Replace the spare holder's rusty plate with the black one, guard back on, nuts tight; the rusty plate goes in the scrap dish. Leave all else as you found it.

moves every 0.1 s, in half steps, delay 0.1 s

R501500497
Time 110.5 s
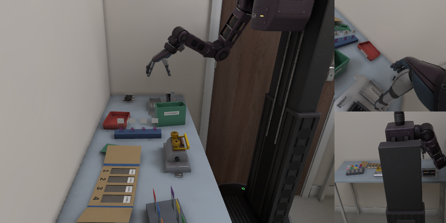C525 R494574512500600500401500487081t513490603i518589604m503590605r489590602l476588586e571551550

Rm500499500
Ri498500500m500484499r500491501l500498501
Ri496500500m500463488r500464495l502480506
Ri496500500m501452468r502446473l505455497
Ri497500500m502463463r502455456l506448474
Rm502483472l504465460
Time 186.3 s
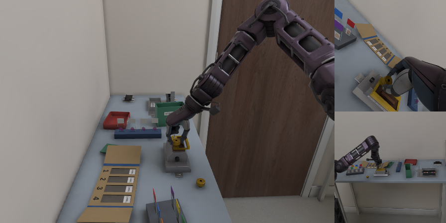C525 R511597401499600501403500475010t512523604i514555606m506536556r492534551l482533546e576504421

R504500500501368497500t502519494i501482493m500501498r500500498e431520472
R503500501499366498500t501510498i500490497m500500499r500500499
R502498499499366498500t499500500i501499500m500500501r500500501l500500501e431552484
R502498499500422500500t499497500i501502500
R502500499500518500500t499496500i501503500
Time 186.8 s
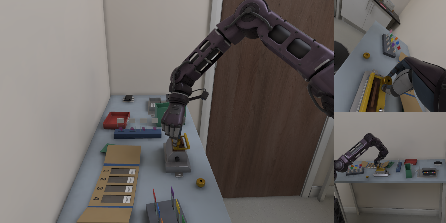C525 R511597401500600500482500402012t513521605i513555606m506536554r492534549l482533544e559508414

R503498498500596500500t499494500i501506500m500500502r500500502l500500501
R504498500500628500500t500496500i500506500m500500504l500500502
R503496498500632500500t500498500i499504500m500500505l500500503
R501498497500634500500m500500505r500500502
R499500498500632500500
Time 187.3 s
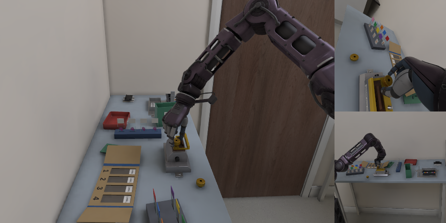C525 R511597401500600500429500430021t512516604i514562606m506536559r492534552l482533547e569503417

R500500500500632500500r500500502l500500501
R503500501502632499500m500500501r500500502l500500501e516550537
R503498501502632499500e473540510
R500498500503634501500l501500501e430516475
R497498499503634501500r500500501
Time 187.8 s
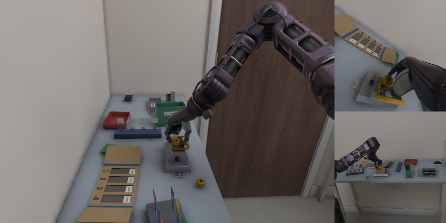C525 R512597401501600499406501534021t512516604i513562606m506536562r492534555l482533549e575509424

R497500499503632501500t501505500i500494500e402490429
R498500501502630499500
R499500498502606499500t500505500i500494500
R501500497502558499500t500504500i500496500
Rt500502500i500498499
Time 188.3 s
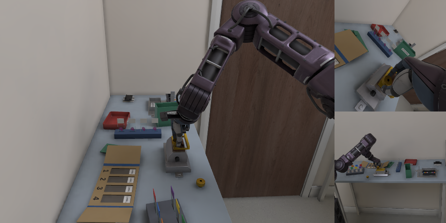C525 R511597401500600500485500599014t513520604i513558606m506536562r492534555l483533550e555509410

R503498498500502500500t501507498i501490497m500500499r500500499
Rt501515495i502482494m500500498r500500498l500500498
Rt502521493i504477492m500500497r500500497
R502498499500490500500t501520493i504478492l500500498
R502498499500450500500t501520493m500500497r500500498l500500498
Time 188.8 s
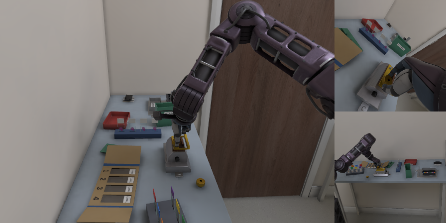C525 R511597401500600500494500600010t513523604i513556605m506536560r492534554l482533548e553509408

R500498500500404500500i501478491m500500497r500500498
R502498499498374501500t503520493r500500498l500500498
R501498497498366501500t504521493m500500497r500500498e599514577
R500498496500366500500
R501498494501368502500t508520493m500500497r500500498l500501498e581496537
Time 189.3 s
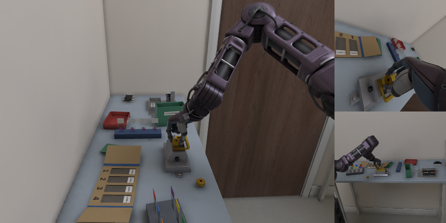C525 R511597402500600499427501568009t509524604i520554605m506536556r492533551l482533546e568510420

R501498494501368502500
R501498494501366502500t510520493i496479491m500501499r500501498
R500496496500368500500
R501496494500366500500t510520493m500501499l500501499e429472445
R501498494499366498500i501479492m500501499r499501499
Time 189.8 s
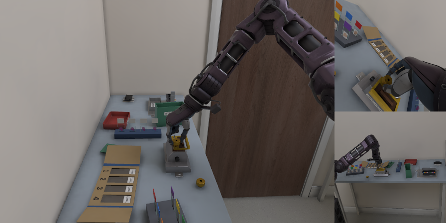C525 R511597402499600501407499464010t513523604i515555605m506537553r492534548l482534544e574503419

R504498495499366498500t503517495i502485495
R506498494499368498500t498506499i501495499m500500501r500501500e438548487
R507498496499384498500t496498500i501501500r501499501l500499501e448552492
R506498499499468498500t496497500i501503500
R503498498500562500500t498495500i501505500
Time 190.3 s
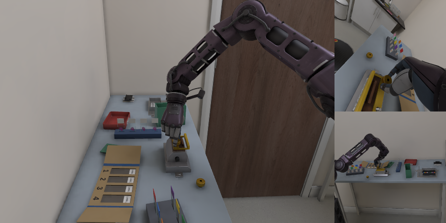C525 R511597401499600500490500400012t516522604i513556605m506538553r492535548l482535543e558509413

R503496498500620500500t498494500i500506500m500499504r500500502l501499502
R505496497500632500500t498496500i499504500m500499506r499501504l501498503
R501498497498632501500m500499506r499500504l500499505
R499500498498632501500t499500500m500500505r499499503
R500500500500634500500r500499503
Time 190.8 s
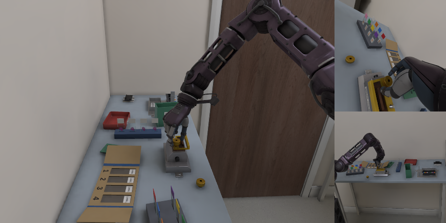C525 R511597401500600500421500438021t513516604i513562605m506536559r492534552l482533547e571503417

R503500501502632499500r500500502
R503500501502632499500l501500501
R501498502502632499500t500505500i500495500r500501501e449532494
R498498501502632499500r500500501
R497498499503632501500i500495500e399486431
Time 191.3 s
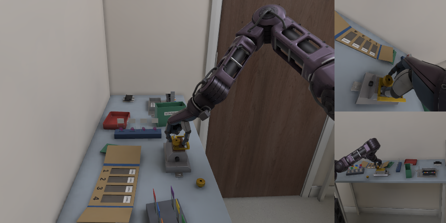C525 R512597402500600499410501544020t513517604i512561605m506536562r492534555l482533550e574511424

R499500498503632501500t499504500i500495500
R501500497502616499500t499504500i500495500e420490427
R501498497500532500500t500499500i500499500
R500498500500440500500t501507498i501491497r500500499l500500499
R503496501500382500500t502515495i503483494m500500498r500500498l500500498e579500564
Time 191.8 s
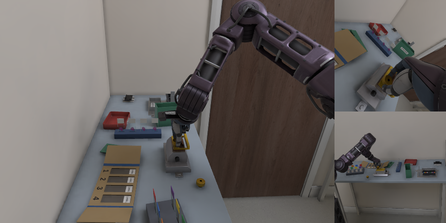C525 R511597401500600500479500598013t512522605i512557606m506536562r492534555l482533550e556508410

R504496500500368500500t502522493i504478492m500500497r500500497
R502496496501366502500t499522493l501500498e597508562
R501496494501364502500t497521493m500500497r500500498l501500498
R501496494501366502500t494520493i504479492r500500498
R502496499500376500500t492517493i503478491m500500497r500500498l500500498
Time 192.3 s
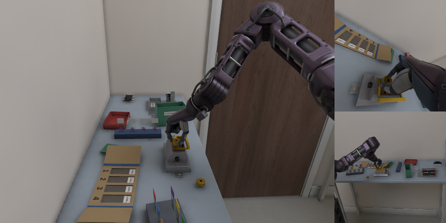C525 R511597401500600500404500529008t519525604i513555605m506537559r492533552l483533547e576509424

R503494505500416500500t491515494r500500498l500500498
hold
R502496511501494502500t495514495i503482493m500500498r500500498l500500498
Rt496515494i503482493m500500498r500501498
hold
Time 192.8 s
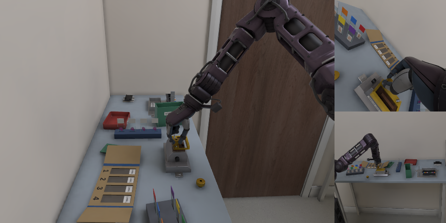C525 R511596400500600500405500470001t518530602i513551604m506537556r492533550l482533545e576502420

hold
R499500510502466499500m499501499r499501499l500501499
R499500510502428499500e458488470
R499500510502404499500t495512495i503482493
R499502510502402499500t495511496i503484494r500501499l500501500
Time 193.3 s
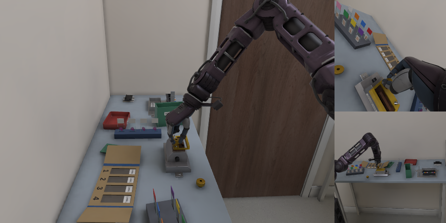C525 R511596400499600500414499450000t520531602i513551604m505537553r491535548l482534543e572501417

R496502509502402499500t495509497i503485495
R495502508502402499500t494508497i502486495r500501499
R494502506502402499500t494507498i501487496e450544491
R493502504501408502500t494505498i500489496r500501500e455544492
R491502505501440502500t494504499i501491497e470530493
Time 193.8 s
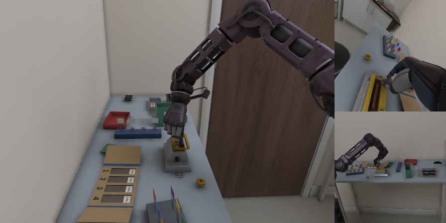C525 R512596401500600500480500402001t520531603i513551605m505538553r491536547l482535543e561507414

R491500501500474500500t494502500i501493498e482514494
R490500499
Rt495505498i502490497
R490502499503502501500t495505498i501491497
Rt495503499i501493498
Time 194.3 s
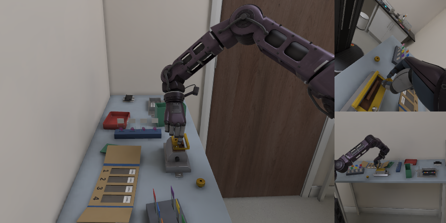C525 R513596401500600499508499400003t519530603i513552605m505537553r492536547l482535543e557511413

Rt496504498i501491497
R490502499t498502499i501496499
R490506499500500500500t500501500i500501500
R490506499500514500500t500498500i500502500
R492506498500538500500t499496501i500504500
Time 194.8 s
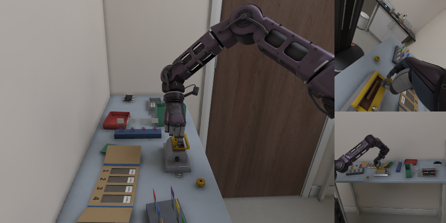C525 R512596401501600500508500400003t520529603i514553605m505537553r492536547l482535543e557511413

R492504498501560502500t496489501i500507500m500499502r500500501l500500501
R493502497501570502500t493487501i499508500m500500505r500500503l500499503
R498498497501584502500t491488501i498507500m500499506r500499503
R500498496500606500500t494494501i499503500m500499506r500498506l501498504
R501498497500624500500t497499500i499500500m500500504l500500503
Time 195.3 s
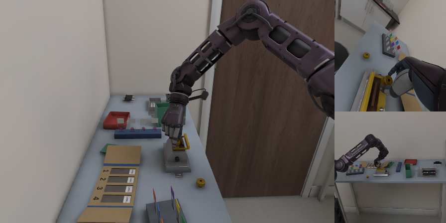C525 R511597402500600500462500407020t515517604i513563605m505537557r492536550l482534545e564507416

R502498499500630500500t500502500m500500503r500500503
R502498499500632500500r500500502l500500501
R502500499502632499500i500499500l501499502
R500500500502632499500e507538526
R501500502502632499500r500499501e470530505
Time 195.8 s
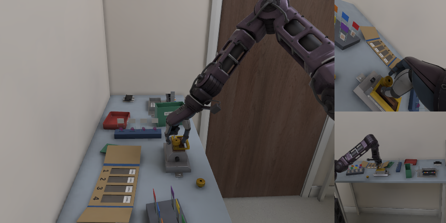C525 R511597401500600499400500490020t513517604i512563605m505536562r492534555l482533549e576504422

R498498501503632501500t500505500i500495500
R498498501503632501500e410498445
R497500499503632501500i500495500
R499500498502630499500t500504500i500495500
R501500497502578499500t500504500i500495500
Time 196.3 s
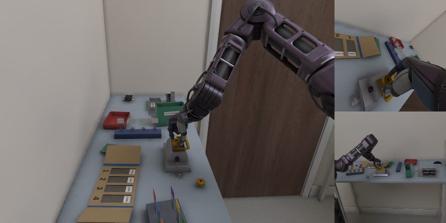C525 R511597402500600499448500585014t513521604i513559605m505536562r492534556l482533550e562507415

R502498499500484500500t500503499i500496499
R501496502500404500500t501510497i502488496m500500499r500500498l500500499e561496549
R503496501500372500500t502518494i503481493m500500497l500500498
R503496498501366502500t501521493i503481493r500500497l501500498e600510570
R501496494501366502500t498521492i503481493m500500497l501500498
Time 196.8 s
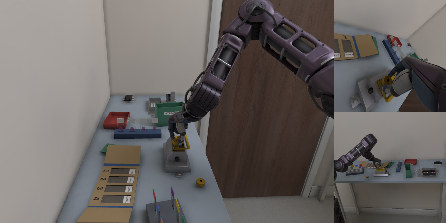C525 R511597402501600500435501576011t516522604i513555605m505536561r492534554l482533549e565508417

R501496494500364500500t494520493m500500497r500500498l501500498e566484523
R502496499500366500500t492518494i504480493r500500498l500500498
R504494502501392502500t491515494i504480492m500500497r500500498l500500498
R504494507501442502500t495516494i503480493r500500498l500500498
hold
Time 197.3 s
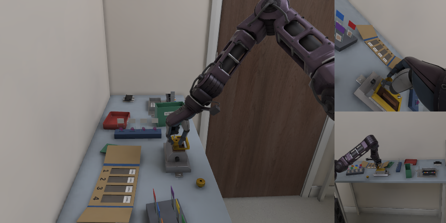C525 R511597400500600500402500478002t520529603i515552604m505536556r492533551l483533546e576504421

Rm500501498r500500498l500501498
hold
R500500512502496499500t496510496i503485494r500501498
R499500510502464499500t495507497i502488495m500501499l500501499
R499500510503430501500t495504499i502491497
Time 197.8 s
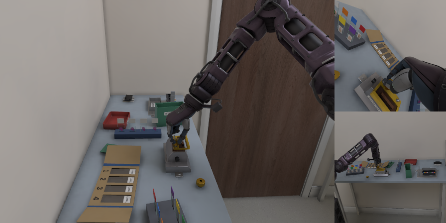C525 R511596400500600499405500469000t520534602i513550604m505537554r492533549l482534544e575502420

R499502510501408502500t494501500i501494498r499501499e456506478
R499502510502402499500t493499501i500496499l500501499e454520486
R498502508502402499500t493498501i500497499e450530488
R497502507502402499500t492496501r500501500
R496502505501400502500i501496499
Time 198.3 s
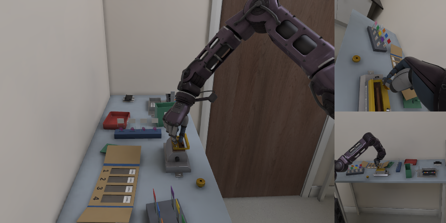C525 R512596401500600500448500414000t521536601i513551605m505538553r491535547l482535543e565504415

R496502505501408502500t492497502i500494499m500500501l500500501e454544493
R495502503502438499500t493501500i501490497
R494502501502474499500t493504499i502487496
Rt493500500i502491497
R494502501t493497501i501493498m500500499
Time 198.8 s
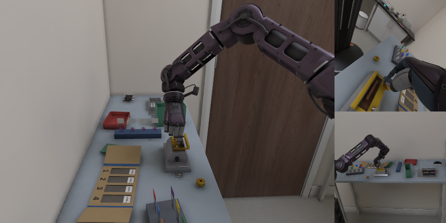C525 R512596401501600500507500400000t521538601i513549604m505538554r492536548l481535543e557511413

Rt492495502i500496499
R494504501t492494502i500498499m500500501
R492506503500500500500t492488503i500504500m500498503r500500501l501498502
R492508503500514500500t492482504i499510501m500500505r500499505l501498505
R491508501501538502500t492479504i499512501m500500505r500499504l501497505
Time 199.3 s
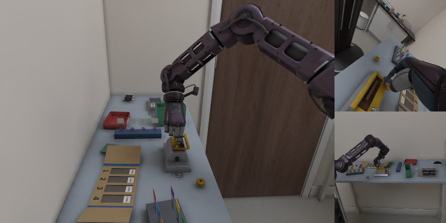C525 R512596401501600499508499400000t521537601i514550604m505537554r492536548l482535544e557511413

R492504498501558502500t491481502i499511500m500500504l500499505
R498500497501566502500t495489500m500500502r500500502l500500502
R502496496500580500500t499497500i500502500m500499504
R502498496500604500500t500501500i500499500m500500503r500500502l500500501
R501498497500624500500r500500502
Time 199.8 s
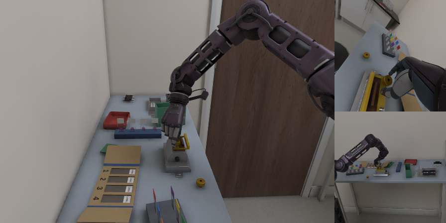C525 R511597401500600500463500407024t512514604i512563605m505537560r492535553l482533549e564507416

R502498499500632500500t501502500i500499500
R502498499502632499500
R502500499502632499500r500499501e534524533
R500500500502632499500e507536526
R499500503503632501500e470532505
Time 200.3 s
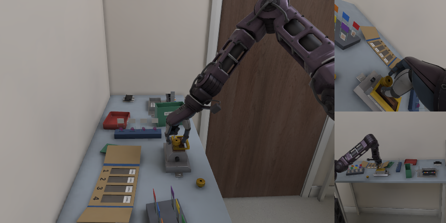C525 R511597401500600499401500490020t513517604i513562605m505537562r492534555l482532550e576504421

R499500503503632501500t500505500i500496500e431512472
R498498501503632501500
R499498498503632501500t500505500i500495500
R499500498502632499500t500504500i500495500e413500427
R501500497502578499500t500504500
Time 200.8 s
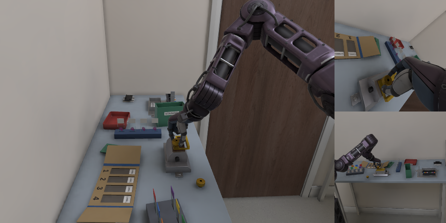C525 R511597402500600499448500585014t513521605i513559605m505537562r492534555l482532550e562507415

R499498498500484500500t500501500i500499500
R501496502500404500500t501508498i501491498m500500499r500500499l501501499
R503496501500372500500t502516495i503483495m500500497r500500497l501500498e590506574
R503498498500366500500t501521493i503480493e598510571
R502498496500364500500t498522492i503480492m500500497l501500498e592504554
